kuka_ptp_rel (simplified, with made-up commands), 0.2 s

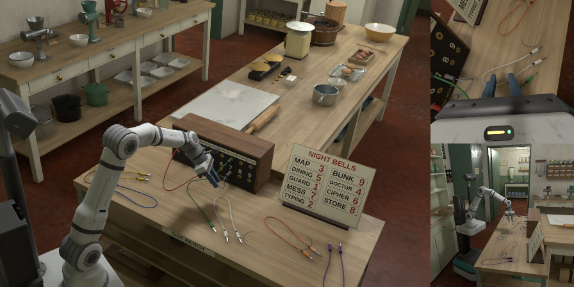R joints -14 25 95 -41 50 86, 672 39 150, 38 -42 -82, -74 -67 0, 27. Torso joints 390. Base. Camera -282 -1109 1297, 53 65 -54, 80 -60 6

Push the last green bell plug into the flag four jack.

PTP_REL {A1 -0.41, A2 1.76, A3 -0.06, A4 -1.49, A5 6.29, A6 11.98}
